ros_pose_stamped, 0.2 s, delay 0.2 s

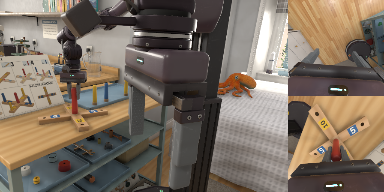R 393 -281 109, 0 0 -100, 93 -36 0, 26. L 375 520 284, 0 1 -100, 0 -100 -1, 110. Base. Camera 487 731 419, -39 -87 -29, -92 39 6
right_pose: {position: {x: 0.3925, y: -0.2812, z: 0.1094}, orientation: {x: 0.826, y: 0.564, z: 0.000, w: 0.001}}
right_gripper: {position: 0.0263}
left_pose: {position: {x: 0.3749, y: 0.5203, z: 0.2835}, orientation: {x: -1.000, y: 0.001, z: 0.000, w: 0.003}}
left_gripper: {position: 0.1100}
base: {forward: 0.0000, left: 0.0000, turn_left: 0.000}

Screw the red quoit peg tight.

right_pose: {position: {x: 0.3923, y: -0.2811, z: 0.1080}, orientation: {x: 0.986, y: 0.169, z: -0.001, w: 0.002}}
right_gripper: {position: 0.0003}
left_pose: {position: {x: 0.3749, y: 0.5202, z: 0.2836}, orientation: {x: -1.000, y: 0.001, z: 0.000, w: 0.004}}
base: {forward: -0.0001, left: 0.0000, turn_left: 0.000}
